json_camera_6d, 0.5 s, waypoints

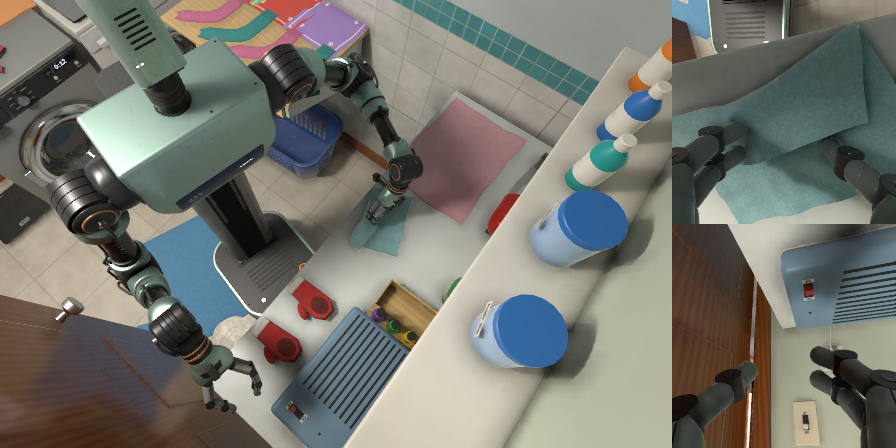R -207 385 857, 49 78 38, 76 -60 24, 45, tips 0 -32 145, 12 31 146, -12 30 146. L 150 -35 1245, -17 49 86, 76 -49 43, 66, tips 0 42 145, 12 -40 147, -12 -41 147. Base. Camera 2033, 0 -37 -93
{"right": {"position": [-0.207, 0.385, 0.857], "rotation": [-0.414, -0.177, 0.893, 0.765, -0.599, 0.236], "gripper": 0.045, "thumb": [0.000, -0.032, 0.145], "index": [0.012, 0.031, 0.146], "middle": [-0.012, 0.030, 0.146]}, "left": {"position": [0.150, -0.035, 1.245], "rotation": [-0.630, -0.723, 0.285, 0.758, -0.491, 0.430], "gripper": 0.066, "thumb": [0.000, 0.042, 0.145], "index": [0.012, -0.040, 0.147], "middle": [-0.012, -0.041, 0.147]}, "base": [0.000, 0.000, 0.000]}

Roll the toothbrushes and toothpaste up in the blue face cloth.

{"right": {"position": [-0.207, 0.385, 0.857], "rotation": [-0.414, -0.177, 0.893, 0.765, -0.600, 0.236], "gripper": 0.045, "thumb": [0.000, -0.032, 0.145], "index": [0.012, 0.031, 0.147], "middle": [-0.012, 0.031, 0.146]}, "left": {"position": [0.146, -0.033, 1.246], "rotation": [-0.817, -0.538, 0.209, 0.560, -0.655, 0.507], "gripper": 0.067, "thumb": [0.000, 0.043, 0.146], "index": [0.012, -0.040, 0.146], "middle": [-0.012, -0.040, 0.147]}, "base": [0.001, 0.000, 0.000]}
